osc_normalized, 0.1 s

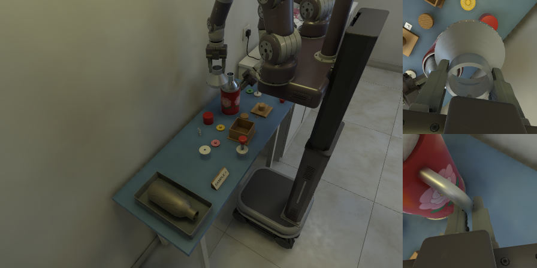R 396 -175 97, 50 49 -71, 70 -72 0, 11. L 406 32 339, 1 0 -100, 91 42 1, 53. Base. Camera -191 932 982, 45 -55 -71, -82 -57 -8

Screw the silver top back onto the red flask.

[0.000, 0.000, 0.000, 0.000, 0.000, 0.000, 1.00, -0.014, -0.143, 0.023, -0.003, 0.005, 0.033, 0.08, 0.000, 0.000, 0.000]
